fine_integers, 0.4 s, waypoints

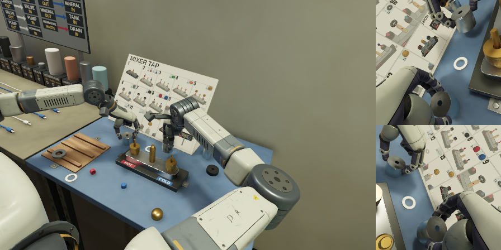R 624 -14 77, 0 0 -100, 77 64 0, 38, tips 15 19 124, 24 73 125, 6 72 125, -10 40 60, -21 40 55. L 614 174 36, 0 0 -100, -76 65 0, 38, tips 15 -19 124, 23 -73 125, 6 -72 126, -10 -43 56, -22 -41 51. Base. Camera 38 -308 576, 79 31 -53, 43 -89 12
62395,-1388,7719,13254,28478,46,3831,1493,1907,12413,2370,7252,12539,643,7225,12510,-969,3991,5996,-2109,3982,5467,61449,17416,3587,-13230,28482,-30,3841,1475,-1903,12440,2320,-7274,12546,613,-7213,12563,-1010,-4296,5564,-2174,-4144,5064,0,0,0

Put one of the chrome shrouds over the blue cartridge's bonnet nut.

56796,-5458,15379,13252,28491,17,2372,1582,3039,12220,2275,6503,12382,639,6803,12408,-962,4167,5631,-2127,4112,5146,61433,17404,3565,-13230,28478,-18,2321,1596,-2917,12307,2233,-6578,12429,617,-6899,12443,-1024,-4326,5542,-2132,-4144,5064,1,-9,-3
